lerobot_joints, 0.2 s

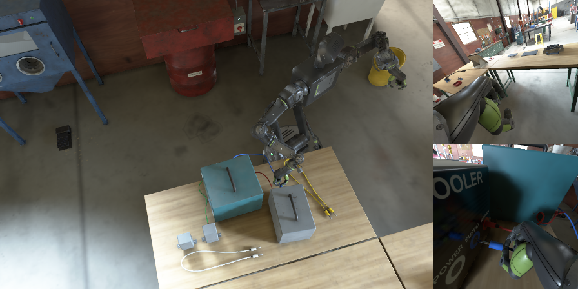R joints 16 77 -42 107 26 -98 164, 361 -580 41, 39 -35 -85, -55 -83 9, 0, tips 17 37 106, 19 53 108, 7 45 63, -10 42 56, -22 42 51. L joints 23 87 8 140 69 -77 75, 400 299 337, 34 -24 -91, -91 -32 -26, 15, tips 17 -26 107, 17 -68 108, 6 -43 75, -10 -40 67, -21 -39 59. Torso joints 474. Base. Camera 874 -1317 2040, -43 26 -86, 60 80 -6
{"right_j1.pos": 16.1, "right_j2.pos": 77.1, "right_j3.pos": -41.7, "right_j4.pos": 106.8, "right_j5.pos": 25.8, "right_j6.pos": -97.7, "right_j7.pos": 164.4, "right_grip.pos": 0, "right_thumb_x.pos": 17.1, "right_thumb_y.pos": 36.6, "right_thumb_z.pos": 105.6, "right_index_x.pos": 19.0, "right_index_y.pos": 53.4, "right_index_z.pos": 107.6, "right_middle_x.pos": 6.9, "right_middle_y.pos": 45.1, "right_middle_z.pos": 62.6, "right_ring_x.pos": -9.8, "right_ring_y.pos": 42.2, "right_ring_z.pos": 56.0, "right_little_x.pos": -22.0, "right_little_y.pos": 41.7, "right_little_z.pos": 50.5, "left_j1.pos": 23.4, "left_j2.pos": 86.6, "left_j3.pos": 7.9, "left_j4.pos": 139.9, "left_j5.pos": 69.3, "left_j6.pos": -77.1, "left_j7.pos": 75.1, "left_grip.pos": 16, "left_thumb_x.pos": 17.3, "left_thumb_y.pos": -25.8, "left_thumb_z.pos": 106.5, "left_index_x.pos": 17.2, "left_index_y.pos": -68.3, "left_index_z.pos": 107.9, "left_middle_x.pos": 6.3, "left_middle_y.pos": -43.4, "left_middle_z.pos": 74.7, "left_ring_x.pos": -10.0, "left_ring_y.pos": -39.8, "left_ring_z.pos": 66.6, "left_little_x.pos": -21.4, "left_little_y.pos": -39.4, "left_little_z.pos": 59.5, "t1.pos": 474.1, "forward.pos": 0.0, "left.pos": 0.0, "turn_left.pos": 0.0}

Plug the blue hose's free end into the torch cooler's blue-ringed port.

{"right_j1.pos": 16.4, "right_j2.pos": 76.7, "right_j3.pos": -41.7, "right_j4.pos": 105.8, "right_j5.pos": 25.6, "right_j6.pos": -97.2, "right_j7.pos": 163.8, "right_grip.pos": 0, "right_thumb_x.pos": 20.2, "right_thumb_y.pos": 54.5, "right_thumb_z.pos": 95.5, "right_index_x.pos": 22.8, "right_index_y.pos": 36.5, "right_index_z.pos": 95.9, "right_middle_x.pos": 6.9, "right_middle_y.pos": 45.1, "right_middle_z.pos": 62.5, "right_ring_x.pos": -9.8, "right_ring_y.pos": 42.3, "right_ring_z.pos": 55.8, "right_little_x.pos": -21.6, "right_little_y.pos": 41.7, "right_little_z.pos": 50.5, "left_j1.pos": 23.4, "left_j2.pos": 86.6, "left_j3.pos": 7.9, "left_j4.pos": 139.9, "left_j5.pos": 69.3, "left_j6.pos": -77.2, "left_j7.pos": 75.1, "left_grip.pos": 16, "left_thumb_x.pos": 17.3, "left_thumb_y.pos": -25.9, "left_thumb_z.pos": 106.5, "left_index_x.pos": 17.1, "left_index_y.pos": -68.2, "left_index_z.pos": 107.9, "left_middle_x.pos": 6.3, "left_middle_y.pos": -43.3, "left_middle_z.pos": 74.7, "left_ring_x.pos": -10.0, "left_ring_y.pos": -39.8, "left_ring_z.pos": 66.5, "left_little_x.pos": -21.1, "left_little_y.pos": -39.4, "left_little_z.pos": 59.2, "t1.pos": 474.1, "forward.pos": 0.0, "left.pos": 0.0, "turn_left.pos": 0.0}
